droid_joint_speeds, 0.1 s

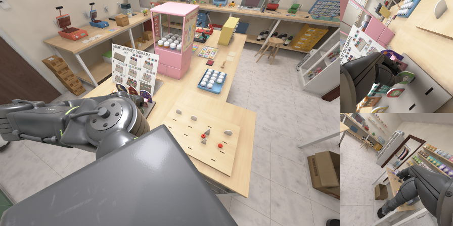R joints 12 103 15 123 78 -57 44, 479 -350 1312, 38 0 -92, 92 0 38, 81, tips 13 -10 103, 18 89 104, 3 90 105, -11 90 102, -24 88 86. L joints 100 141 -132 122 25 -34 42, 186 560 909, -3 18 -98, -87 -49 -6, 1, tips 13 -30 104, 20 -45 105, 6 -43 105, -9 -35 50, -18 -34 45. Torso joints 812. Base. Head 57 54. Camera 91 62 1473, 32 50 -80, 84 -55 0

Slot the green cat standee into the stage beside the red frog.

[-0.01, 0.03, 0.02, -0.01, 0.03, 0.01, 0.00, 0.00, 0.000, 0.000, 0.000, 0.000, 0.000, 0.000, 0.000, 0.000, 0.000, 0.000, 0.000, 0.000, 0.000, 0.000, 0.000, -0.05, -0.06, -0.03, -0.01, -0.10, 0.03, 0.16, 1.00, 0.000, 0.000, 0.000, 0.000, 0.000, 0.000, 0.000, 0.000, 0.000, 0.000, 0.000, 0.000, 0.000, 0.000, 0.000, -0.007, 0.000, 0.000, 0.00, 0.00, 0.00]
